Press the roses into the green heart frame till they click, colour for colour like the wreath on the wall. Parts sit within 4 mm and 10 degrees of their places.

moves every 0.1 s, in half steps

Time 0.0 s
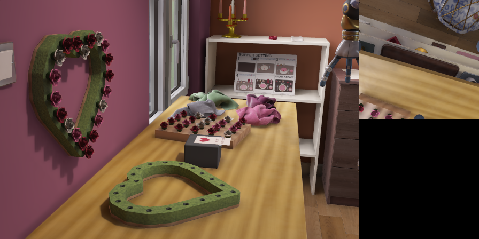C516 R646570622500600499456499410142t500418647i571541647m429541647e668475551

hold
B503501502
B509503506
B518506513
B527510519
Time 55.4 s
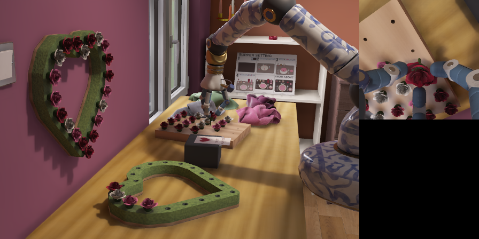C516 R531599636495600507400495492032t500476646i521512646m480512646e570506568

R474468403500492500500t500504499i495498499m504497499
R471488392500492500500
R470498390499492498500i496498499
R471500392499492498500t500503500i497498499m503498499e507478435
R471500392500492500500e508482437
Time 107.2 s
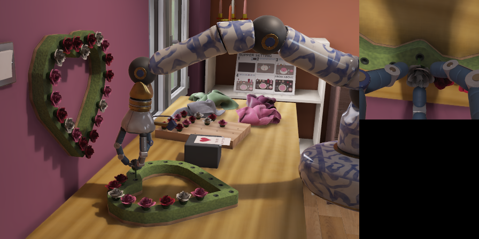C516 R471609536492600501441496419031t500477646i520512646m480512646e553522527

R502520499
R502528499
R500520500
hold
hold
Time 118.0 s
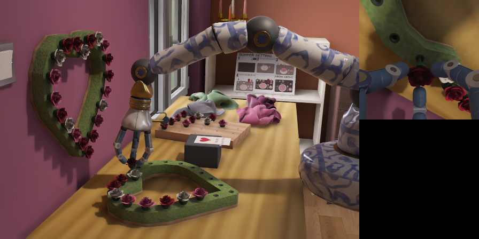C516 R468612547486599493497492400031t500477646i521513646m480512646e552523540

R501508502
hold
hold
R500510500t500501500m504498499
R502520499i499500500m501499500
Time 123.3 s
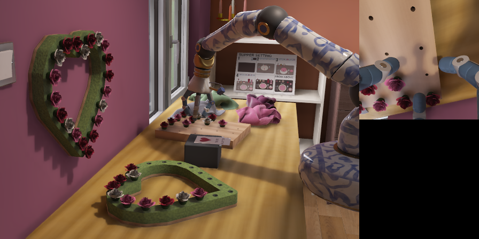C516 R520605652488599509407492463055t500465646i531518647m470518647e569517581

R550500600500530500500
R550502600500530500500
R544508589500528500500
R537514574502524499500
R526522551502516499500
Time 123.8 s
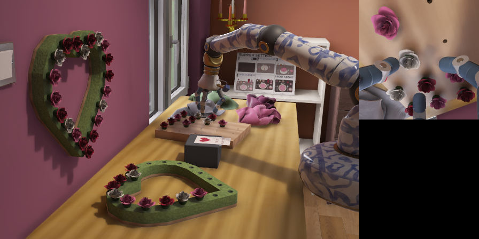C516 R531607675492599511401493487055t500465646i531518647m470518647e574531597

R513526529501510502500
R504518513
R502506506
R500500500502500499500
R500500500
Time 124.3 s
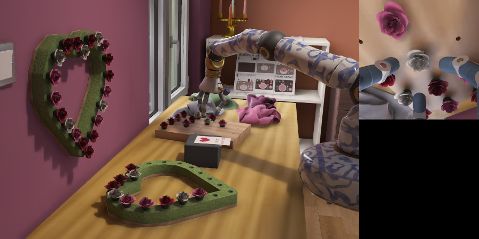C516 R533610678492599512401493490055t500465646i531518647m470518647e576536600

R500502500t500502500i498499500m502498500
R500514500t500508500i493496500m507495500
R500530500t500511500i490494500m510494500
R498534501t500506500i495497500m504498500
R500530500t500504499i495497498m506497498
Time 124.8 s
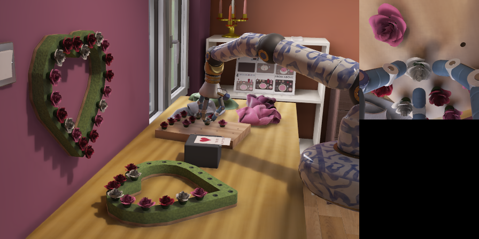C516 R532616678492599512401493490037t500474646i523513647m477513647e575538600

R500516500t500501500i498499500m502499500
R500508500m502499500
Rt500503499i496498499m505497499
Ri497498499m503498499
R500500500i496498499m504498499
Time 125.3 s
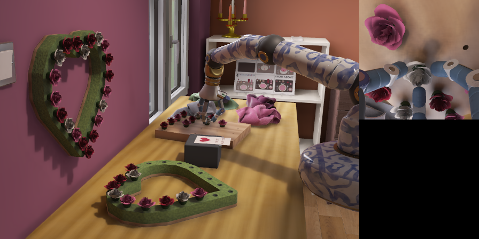C516 R532617678492599512401493490033t500476646i521512646m479512646e575539600

R500494500t500502500
R500474500t500503500i496498499
R499452498m504498498
R498430494t500503499e499472490
R493420485500496500500e497462482
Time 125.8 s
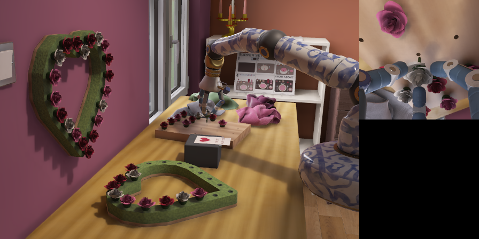C516 R532607677491599512401493489032t500476646i521512646m480512646e575535599

R478428456500490500500
R463450426500484500500
R452472406499478498500
R449490401499476498500i496498498m504497499
R449500401499478498500t500503499i495497498
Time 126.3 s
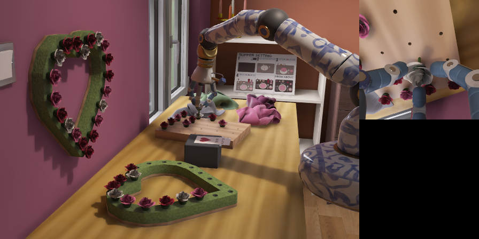C516 R521598657490599511404493473031t500476646i521512646m480512646e571519585

R448500399500478500500m505497498
R447500397498478501500t500504499e483468436
R450500398498476499500
R448500399499476498500
R447498397500476500500t500504498
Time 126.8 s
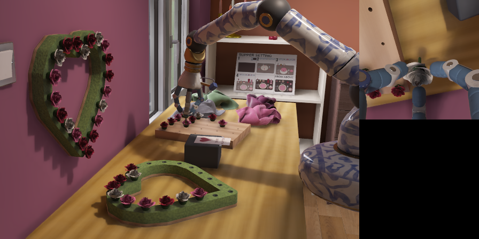C516 R508598630488599508412493453031t500476646i521512646m480512646e567510569

R448498399500478500500
R449500401498478501500
R448500399498478499500
R450500398499476498500
R448500399500476500500e485500452
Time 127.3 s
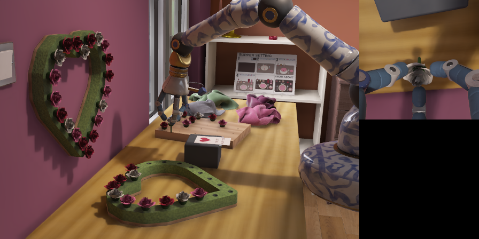C516 R495598603487599505424494436031t500477646i521512646m480512646e564507556

R448500399498476501500
R448500399498478501500
R449500401500478500500
R448500399500478500500
R448502399500476500500
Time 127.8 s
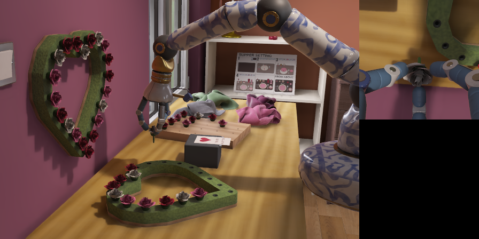C516 R481598576486599503438494422031t500477646i521512646m480512646e561509545

R450506400498476501500
R453516408498478501500
R465534433498486501500
R480548462500492500500e481532479
R493546483e487524485
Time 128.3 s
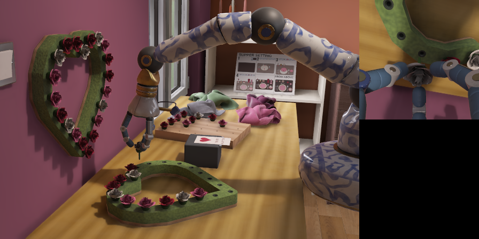C516 R472606559487599500450494414031t500477646i521512646m480512646e555517539

R498532494
R500516500
hold
hold
hold
R496498499
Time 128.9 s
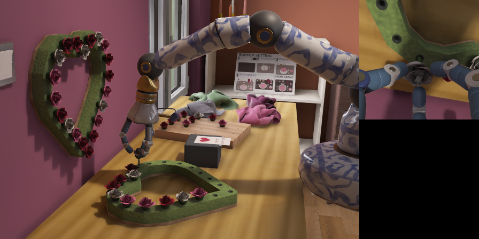C516 R472609559486599500450493414031t500476646i521512646m480512646e554519538

R489498497
R491504499
R496512501
R500520500i494498498m506497498
R500526500
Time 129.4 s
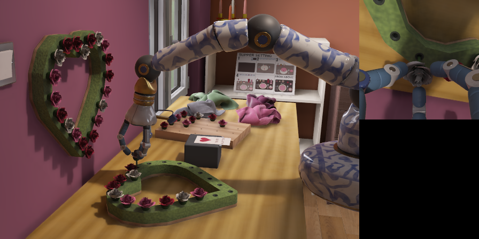C516 R470611558486599500450493414032t500476646i521512646m480512646e553522538

R500520500
hold
hold
hold
R500512500t500502500i497498499m503498499
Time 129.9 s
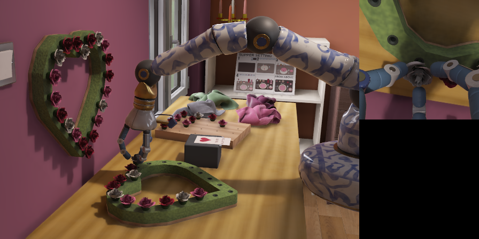C516 R470613558486599500450493414032t500476646i520512646m480512646e552523539

R502520499t500499500i499500500m501500500
Ri501501500m499501500
R500500500t500499500i501501500m499501500
R500488500t500498500i502501500m498501500
R500480500
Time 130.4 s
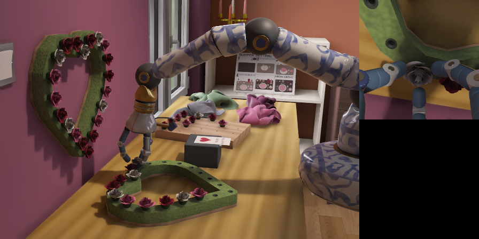C516 R470615558486599500450493414035t500474646i522513646m478513646e552523539

R502482499i502501500m498501500
Rt500499500m498501500
Rt500499500
Ri501500500
Rt500502500i498499500m502499500
R500494500t500508500i493496500m507496500
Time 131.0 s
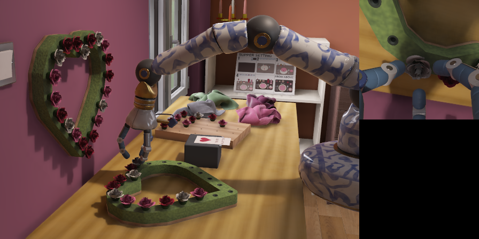C516 R471613558486599500450493414038t500473646i523514646m477514647e553522538

R500488500t500511500i490494500m510494500
Rt500511500i490494500m510494500
Rt500505498i493496497m507496497
R498508501t500500501i499499500m501499500
R498518501t500502500i497498499m503498499
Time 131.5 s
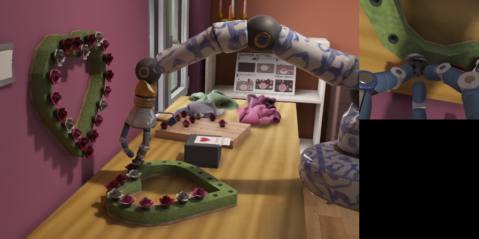C516 R470612558486599500450493414016t500483646i514508645m487508646e553522539

R499528502t500505499i494497498m506497498
R499536502
R496538501
hold
hold
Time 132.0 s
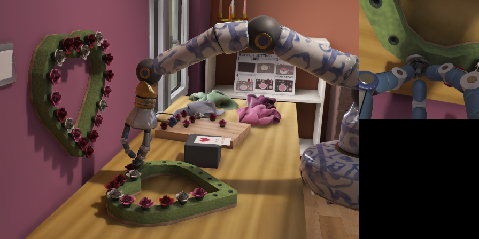C516 R471613558486599500450493414013t500485645i514510645m490506644e552523539

R498510501500500500500t500501499i496496499m500500499
R501486502t500493501i504501501m492505502
R509462514500502500500t500483501i514506501m482510502
R523448533500506500500t500480501i517509501m480511502
R540464561500510500500
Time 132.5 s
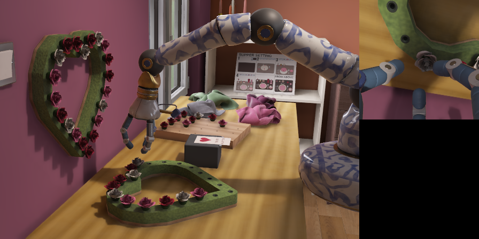C516 R474605563486599501448493415045t500468646i526515646m474515646e555518540

R554486582500512500500
R562498594500514500500e524466530
R565500595499516498500e522474531
R565500597499516498500e519478536
R565500597499516498500
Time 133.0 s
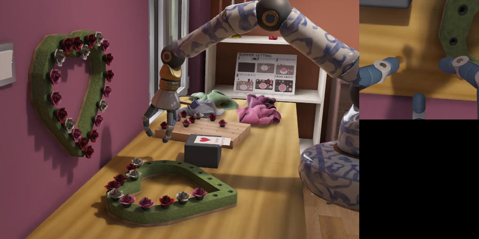C516 R490605587487599502437493423055t500464646i530518646m470517646e561509548

R565500597501516498500
R565500595501514498500
R565500597499514498500
R565500597499516498500
R565500595499516498500
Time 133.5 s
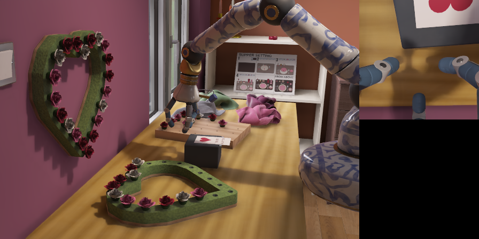C516 R507605612488599503427493432055t500464646i530518646m469517646e567506560

R565500595501514498500
R565500595501514498500e511508543
R565502595499516498500e511512543
R567502595499516498500
R567500596499516498500
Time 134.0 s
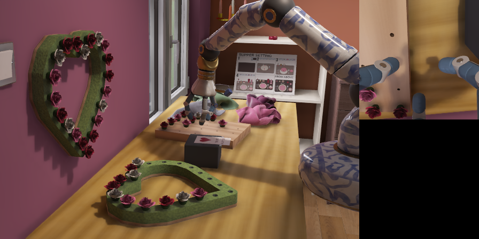C516 R524605637490599504418494443055t500464646i530518646m469517646e571508573

R565500597501516498500
R563502596502516499500
R565502595500514500500
R566502593500514500500
R557506583499514498500
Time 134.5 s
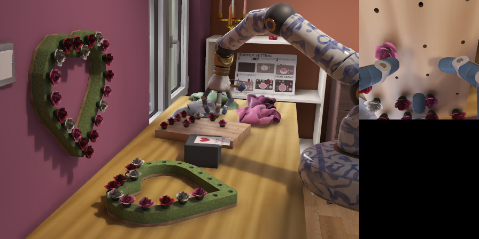C516 R541606662492600505411495455055t500464646i530518646m469517646e577515588

R546512569501512498500
R532522551502508499500
R520526530
R508518512e496516507
hold
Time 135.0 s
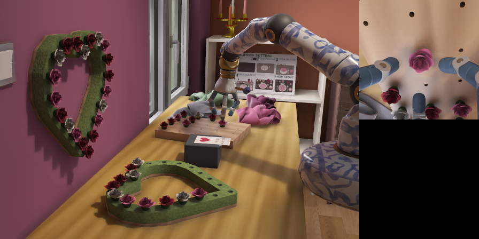C516 R547610672493600505409495459055t500464646i530518646m469517646e579523596

R499500498
R502500499500502500500
hold
hold
R499514498t500502500i498499500m502499500
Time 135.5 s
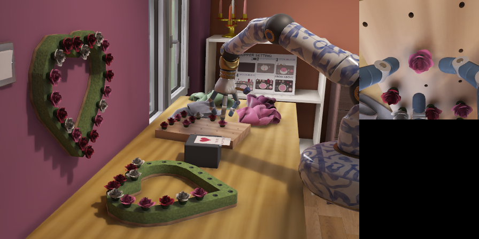C516 R547611672493600505409496460055t500464646i530518646m469517646e579523596

R499530496t500508500i494496500m507496500
R499536498t500511500i490494500m510495500
R500528500t500508500i493496500m507496500
R500518500t500503499i496497499m504498499
R500508500t500501500i499499500m501499500
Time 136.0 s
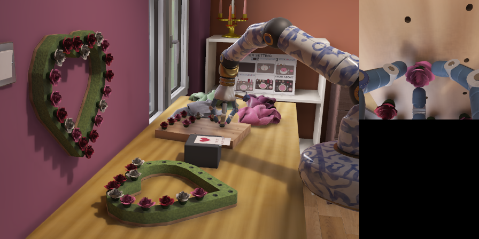C516 R547618671493600505409496460035t500474646i522513646m478513646e578526597

R500502500
Rt500504499i495497498m505497498
Rt500503499i496498499m503498499
R500494500m503498499
R500474500
R500452500i497498499m504498499
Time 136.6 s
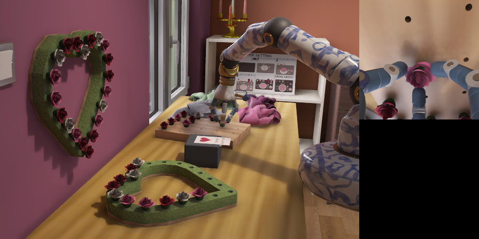C516 R547616671493600505409496460032t500476646i521512646m479512646e578525597

R499432496t500503499
R495422491500498500500
R480424469500496500500i496498499
R463438442500494500500
R449464422500492500500t500504499i495497498
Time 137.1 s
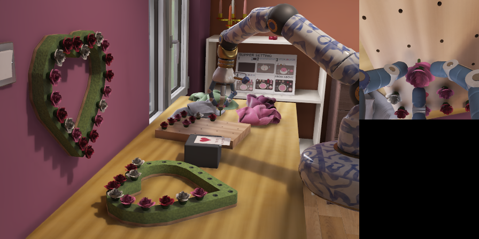C516 R543598665492600506410495457032t500476646i521512646m480512646e579514590

R444486413499490498500m505498498e475466441
R441498409498488499500m505497498e474474441
R438500408498488501500
R441500409500490500500
R441500409500490500500
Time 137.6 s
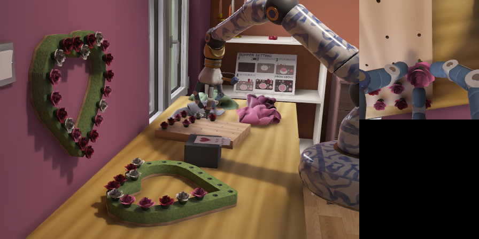C516 R528596642492600505414496449031t500476646i520512646m480511646e574506574

R440500408498490501500
R441498409498488501500
R441500409500488500500
R440500408500490500500
R441500409498490499500e481502451
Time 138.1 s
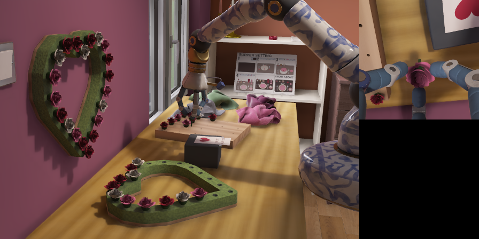C516 R512597617492600504420496441031t500476646i520512646m480511646e570503562

R441500409498490499500
R441500409500490500500
R442498407500490500500
R443500409498488501500
R441500409498488501500
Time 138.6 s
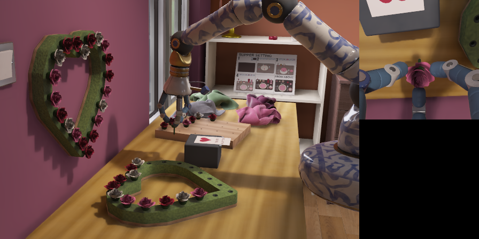C516 R498596596492600503425496434031t500476646i520512646m480511646e565505550

R441500409500490500500
R440502408501490502500
R444512413501490502500
R448522420498490501500e472536465
R464540444498492501500e475536474
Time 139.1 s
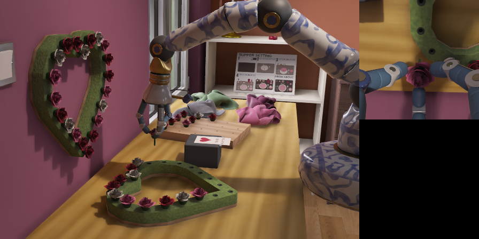C516 R482599570492600502432496427031t500476646i520512646m480511646e559511541

R483552472e482528489
R495546491
R499532498
R500516500
hold
